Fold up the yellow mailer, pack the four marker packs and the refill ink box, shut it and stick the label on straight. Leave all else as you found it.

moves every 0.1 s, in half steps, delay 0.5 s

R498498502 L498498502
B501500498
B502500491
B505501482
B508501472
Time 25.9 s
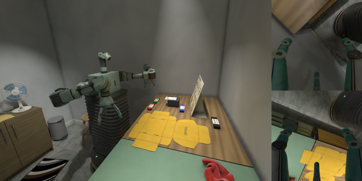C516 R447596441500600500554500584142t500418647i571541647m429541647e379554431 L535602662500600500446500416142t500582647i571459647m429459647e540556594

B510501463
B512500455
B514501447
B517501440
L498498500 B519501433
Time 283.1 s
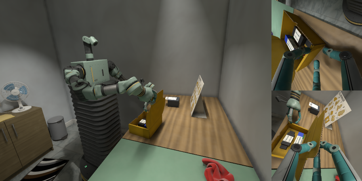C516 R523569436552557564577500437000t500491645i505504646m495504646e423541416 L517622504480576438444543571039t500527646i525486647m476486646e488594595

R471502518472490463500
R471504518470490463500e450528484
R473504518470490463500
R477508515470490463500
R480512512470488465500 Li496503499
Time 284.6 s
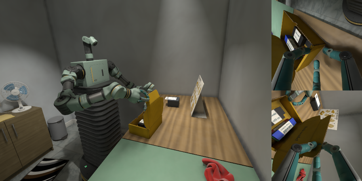C516 R512570443576542550560426471000t500492645i503507645m494503646e399558409 L517622504480576438444543571039t500527646i524485647m476486646e488594595

R493534504470494472500
R493534504470494472500m530482473
R495532503470494474500
R495532503470496475500
R496532503470496475500
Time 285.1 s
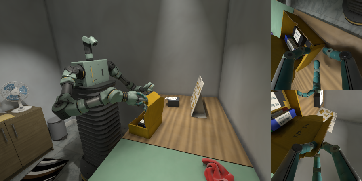C516 R511573444582535546545411489000t500493645i504507645m495504646e394564411 L517622504480576438444543571039t500527646i524486647m476486646e488594595

R496532501471496477500
R498532500469496478500
R498532500469496480500t500522485
R500530500469496480500
R502530500469494480500
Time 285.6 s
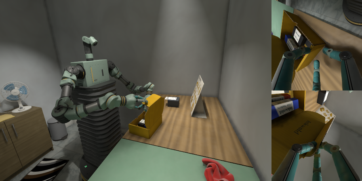C516 R510577445587526542524403510000t500492645i504507645m494505646e389573414 L517622504480576438444543571039t500527646i524486647m476486646e488594595

R502530498469494480500m530481472
R504532497469496480500
R504532497467496480500
R504532497467498480500
R504530497465498479500
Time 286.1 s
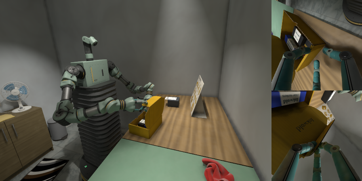C516 R510580445590518540506405530000t500492646i503507645m494505646e387579418 L517622504480576438444543571039t500527646i524486647m476486646e488594595

R505532497465498477500 Li496504498
R507532496465498477500
R507532494463498477500
R509532494463498477500
R509530494461498477500 Li496504499
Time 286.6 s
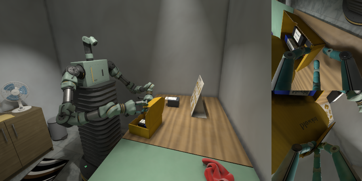C516 R511583444592511539490414549001t500491646i503507645m493505646e387586424 L517622504480576438444543571039t500527646i524486647m476486646e488594595

R511530494460500476500
R509530494463500477500m533482471
R505538497472500485500
R500542500487500495500
R495534503504500509500
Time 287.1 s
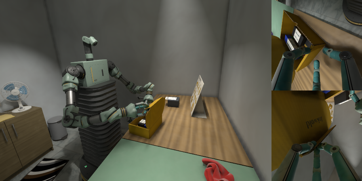C516 R513586443592502538474432568001t500491646i502507645m492504647e390595433 L517622504480576438444543571039t500527646i524486646m476486646e488594595

R489524506521500522500t500525483i477481477m533482472
R486512509531498530500 Li496505499
R484506510536500535500e472464444
R484500511538500537500e471458439
R484498511538500537500m533481471e475452438
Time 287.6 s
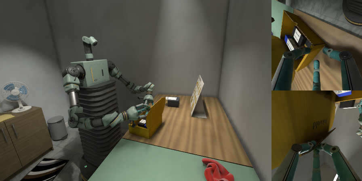C516 R514589442592496538466447577001t500490647i500506643m491504647e393599441 L517622504480576438444543571039t500527646i524486646m476486646e488594595

R484496511540502535500
R482494510540502535500
R484490510540502535500
R484488510540504535500
R484488510540504535500 Li496504499
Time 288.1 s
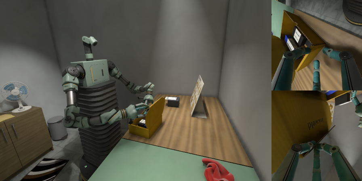C516 R512587444592504539476426563001t500490647i500506643m491505647e388593432 L517622504480576438444543571039t500527646i524486646m476486646e488594595

R484486510540506535500t500519488i482486484m526485480
R486484509540506535500t500507497i493495496m509494495
R488482509540506537500t500499500i500501500m499500500
R489478508540506537500t500497500i501501500m498501500
R491476506540506535500t500496500i502501500m498501500
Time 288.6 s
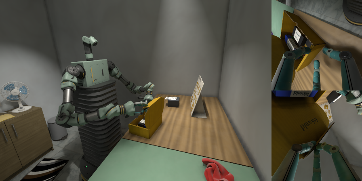C516 R509583445591512539493410542000t500490646i501505643m492505647e385584422 L517622504480576438444543571039t500527646i524486647m476486646e488594595

R493480506528504525500t500496500i503501500m498502499 Li496503499
Rt500489500i513505501m491505499
Rt500491500i515505502m490505499
Ri515504502m493504499
Ri512502502m497501500
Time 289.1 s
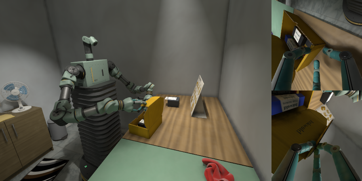C516 R507580447589522540516403517006t500488647i503507644m489507648e385575415 L517622504480576438444543571039t500527646i524487647m476486646e488594595

Ri507500501
Ri501499500
hold
hold
hold
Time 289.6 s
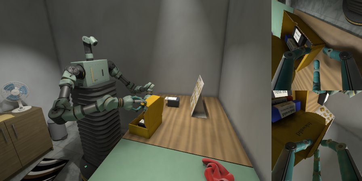C516 R506579447588525541522403510030t500477647i519512646m480512646e385573413 L517622504480576438444543571039t500527646i524486647m476486646e488594595

Ri499500500m501499500
R501498504 Li496503499
R501498506
Rm501499499
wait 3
R476490491 L507488515498512490500
R453484481 L515472525494524481500
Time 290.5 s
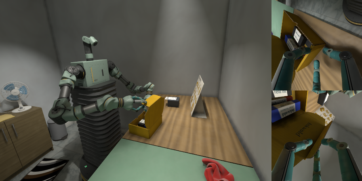C516 R506579447588525541522403510030t500477647i520512646m480512647e385573414 L517622504480576438444543571039t500527646i524486647m476486646e488594595

R430478469 L527458531488534474500i497503499
R426476466t500495500i504502500m496502500 L532446526486538472500
R440484457488492502500m495503500 L537444519486538470500i502498500
R461492449475484505500 L539444512486538470500
R478498441463476508500 L542444508486538470500i503498501
R486502440459472508500i501501500 L544446507486538470500
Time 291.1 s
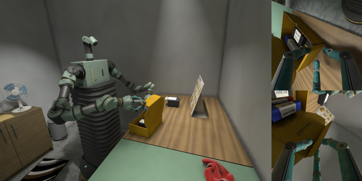C516 R503578445588525541523403510029t500477647i520512646m481511646e380571412 L519620506480576438451546574038t500527646i522488646m476486646e489592597

R485500438459470508500 L542444508486538470500e532470477
R485502438459468508500 L542444506486538470500
R487502437459468508500 L540444504486538470500
R493506438461466508500 L541446502486538470500
R509512445462464506500 L544446497486538470500
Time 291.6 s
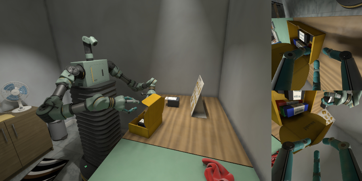C516 R494576437585531543524405521039t500472647i524513646m476514646e374566409 L525611509479575437478559577038t500527646i523487646m476486646e494588598

R525516452462464506500 L545448491486538470500
R540522467464462505500 L545452481486538470500
R551522479465462507500 L544456475484536471500
R555524489467460507500 L542460467484536471500
R554522495469462506500 L541464463483536469500
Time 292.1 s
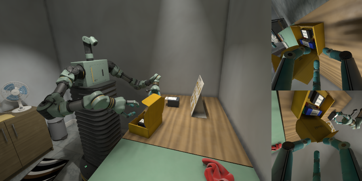C516 R491578423571550550520418554040t500472647i524514646m476514646e382559406 L535600509477573435514568572039t500527646i524486647m476486646e501580593

R539516500476472505500 L538468457483536469500
R523508501 L538470455483536469500
L537470453483536469500
L533472454484534471500
L522478467489524478500
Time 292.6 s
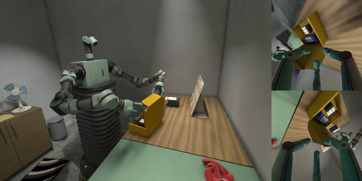C516 R498583418557563553507432573040t500472647i524514646m476514646e398556408 L543592506475571434541569559039t500527646i524486647m476486646e506575586

L510488482
hold
hold
hold
R496496503
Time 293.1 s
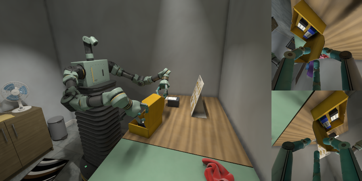C516 R504585417549569553499440580040t500472647i524514646m476514646e408553411 L551586497472569433567564538039t500527646i524486647m476486646e510566572

hold
hold
L496496503
hold
hold
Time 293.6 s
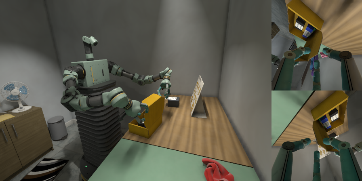C516 R504585417549569553499440580040t500472647i524514646m476514646e408553411 L553585494472569433573560533039t500527646i524486647m476486646e510564569

hold
R511512514502500502500 L495512487500502502500
R524528526503502504500 L494526469503504504500
R534542536503504505500 L492540453503504505500
R534544536504506507500t500505500i497498500m503498500 L492544451505504505500t500497500i496502500m503502500
R523532530i496498500 L489532466t500496500i495502500
R509516523t500505500i496498500m504498500 L487516484502502502500t500496500i495502500m504502500
Rt500505500i496498500m504498500 Lt500496500i495503500m504502500
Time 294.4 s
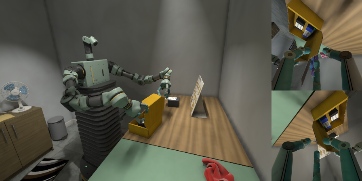C516 R504586418549569553499439580040t500472647i524514646m476514646e410554412 L553586494472569433572561532039t500527646i524486647m476486646e510563567

Rt500505500i496498500 Lt500496500i495503500m504502500
R495496505t500505500i496498500m504498500 Lt500496500i495503500m504503500
Rt500505500i496498500m504498500 Lt500496500i495503499m504503500
Rt500505500i496497500m504498500 Lt500496500i495503499m504503500
Rt500505500i496497500m504498500 Lt500496500i496503500m504502500
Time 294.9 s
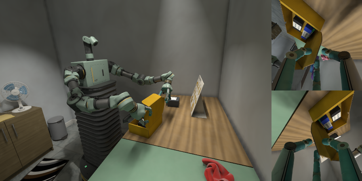C516 R509593423548570553504438578031t500478647i521512646m479512646e413556415 L552593486468570436571562532031t500523646i520488647m480488646e509562560

Rt500505500i496497500m504498500 Lt500496500i496502500m504502500
Rt500505500i496498500m504498500 Lt500496500i496502500m504502500
Rt500505500i496498500m504497500 Lt500496500i499500500m504502500
Rt500506500i496498500m504497500 Lt500496500m504503500
Ri498499500m504497500 Lt500496500m504503500
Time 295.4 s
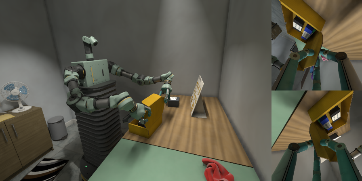C516 R509593424548570553504438578019t500485647i516509647m484510646e413557415 L551593486468570436571562532018t500518646i513492646m485491646e509562560

Rt500504499i500500499m504498500 Lt500495500m504503500
R498496502i500500499m504498500 Lt500495500m505502500
Rm505497500 Lt500495500m504502500
Rt500503498i498498499m502499499 Lt500496498i494504497m506503497
Rt500511494i488493493m511494492 Lt500489493i484509490m515509489
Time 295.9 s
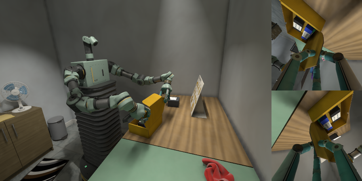C516 R509593424548570553504438578006t500492648i511506647m490506647e413557415 L551593486468570436571562532007t500512647i511494647m491495647e509562560

Rt500518489i479488486m519488485 Lt500482487i475514482m523514480
Rt500523485i474485480m524485479 Lt500480486i474515480m525515478
Ri475485481 Lt500481487m524514479
R496494501t500521486 L497494505
Rm523485481
hold
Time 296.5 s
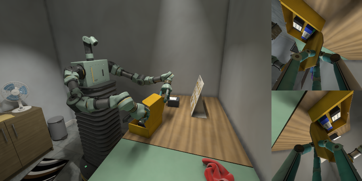C516 R509593424548570553504438578001t500494647i510506646m494504646e413557415 L551593486468570436571562532000t500507646i510494646m495497646e509562560

hold
R486496509500512500500 L484496511500486500500e487536517
R473496520500524500500 L471496518500474500500
R469496529500532500500 L463496520500466500500
R472494530500534500500 L462494516500468500500
R479494529500532500500 L465494509498470500500
R486494530502530500500 L468496505498470500500i475513482m523514480
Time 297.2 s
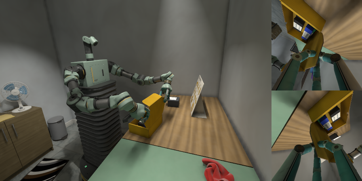C516 R509593424548570553504438578000t500495646i509506646m495504645e413557415 L551593486468570436571562532000t500506645i509495646m496497646e509562560

R492496530502534500500 L469498498498466500500
R495496534502540500500 L468496494500460500500
R496496540502544498500 L465496491498456502500
R497496544502546498500 L463496487498452502500e460550504
R501494545502544498500e500506502 L462494485496456501500
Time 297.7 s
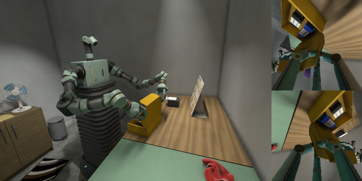C516 R504593427558571541521439576000t500495646i510505645m495504645e400560410 L545593489484570431563562548000t500507646i509496645m496498645e503577571

R505496542502542498500 L466496483496458501500
R508496539502538498500 L469496480498462500500
R510498539502536498500 L471498477498464500500i477513482
R515498544502538498500i477486482 L466500472498462500500
R516500550499540496500 L463502467496462499500
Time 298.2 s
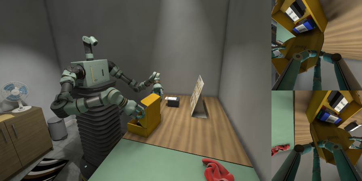C516 R503593431567571524540439568000t500494647i509504645m494502645e394560409 L542593489503571429548561563000t500508646i509497645m495500645e498584576

R509508551496530489500i477485482 L456510476490470492500
R492520549490518482500m526491481 L455520491485484485500
R477528546487506474500i477483481 L452530506481494479500m527508481
R468534543484500473500m527493482 L452534514481500475500i478516481m528507481
R468538541482498471500i478481480 L453538518480502473500i478517481e410562549
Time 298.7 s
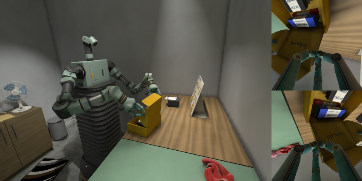C516 R504592437572570502558438553000t500494647i508506646m492500645e397564411 L537592486525570433528562574001t500508646i508496645m493502645e490592573

R467540537482498473500i479480480m528494482 L457540517480504471500i479518481m528506481e407556554
R468546535480496471500 L459546517479504470500
R468554533479496470500i479479480m528495483 L460554516477504468500i479519481
R470564533477496466500 L460562516477504466500m529505482
R472570530476498464500i479478480m528496483 L464570516476504464500
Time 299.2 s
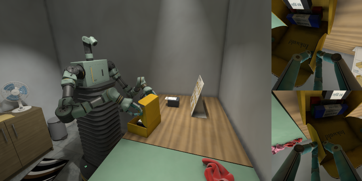C516 R500595442581558490554435553001t500495646i508508646m491498645e394572415 L530595487539559429529565570002t500508646i507494645m492503645e480601576

R475570528476498464500m527492482 L468570515476504464500i479519481m529504482
R476568523477496466500i479478479 L472568514477504466500
R479554517481496475500 L482552514482502473500
R483536506 L493532514i479519480
R490520500 L500516510i479519480m529503482
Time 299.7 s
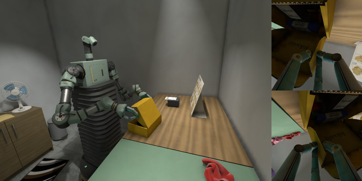C516 R493604447592535482538433564001t500495646i508507646m491498645e378589425 L523604492550535421545567559002t500508646i508494646m491503645e457612591

hold
R496506503
Li478520480
hold
Li479520480
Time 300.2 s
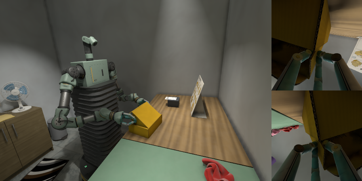C516 R490612448596517479527436572000t500495646i509506646m491499645e368597435 L521612495555517418556565551001t500508646i508495646m492502645e447614599

Lt500484491i481514485m524506486
L501502504t500494497i493507495m509502496
L502502508t500501500i501500500m499500500
L504500509t500502500i502500500m498499500
L506500509t500503499i503500499m497499499
L506498509t500503499i503500499m497499499
Lt500509500i509497499m492493500
Li509497500m493491502
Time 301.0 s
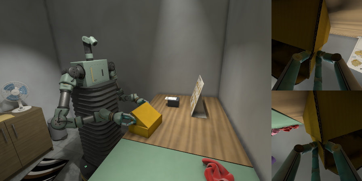C516 R489612448596517480526436572000t500495646i509506646m492499645e367597435 L521613495554517418557564551003t500509646i509493646m491501646e448613600

L499496504t500506501i509498500m494492502
L488496511i503499500m497495501
L473496520t500501500i498501500
Rm526490482 L463498530t500501500m500498500
L461494537t500497500i498501500m504501500
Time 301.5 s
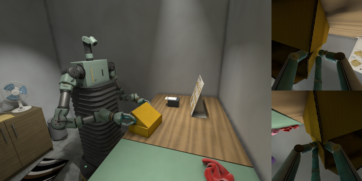C516 R489612448596517480526436572000t500495646i509506646m492499645e367597435 L522613496554518418557564551021t500518646i518489646m484495645e449613602

L485476554t500495500i496502500
L513450571500500502500m504502500
L531432563502502512500t500495500i499500500m504502500e557470560
L537424541505506525500t500495500i495502497m504502500e585466538
L529424512508508539500t500495500m504503500
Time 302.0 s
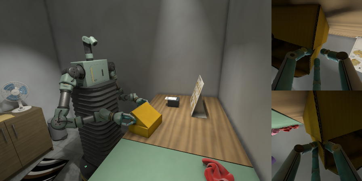C516 R489612448596517480526436572000t500495646i509506646m492499645e367597435 L518613499554518418557564551026t500520646i519489646m482490647e446613604

L523426493511508545500t500495500m505503500
L517428482514506546500t500495500m505503500
L513430475516504546500t500495500m505503500
L507438464516502548500t500495500m505503500
L499446455518502547500t500496498i494503498m506504496
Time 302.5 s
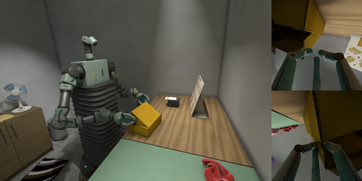C516 R489612449596517480526436572000t500495646i509506646m492500645e367597435 L520604509551523417553568551016t500512647i519489647m488493647e450609614

L491458445518500547500t500497500i499501501m504502499
L484468440520500547500i497502501e592450412
L479476437520498547500i498502501
L476480435521496545500t500498499i496503500
L474484434521496545500i495503500m503503498
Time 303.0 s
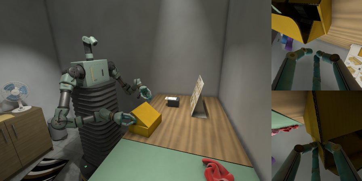C516 R489612449596517480526436572000t500495646i509506646m492500645e367597435 L523591505538544419531577556008t500506647i519489646m493496648e473601609

L474486434523494544500i495503500
L474486434523494544500i495503500
L474486434525492542500i495503500
L474486434525492542500i495503500e539436404
L474486434527490541500i494503499
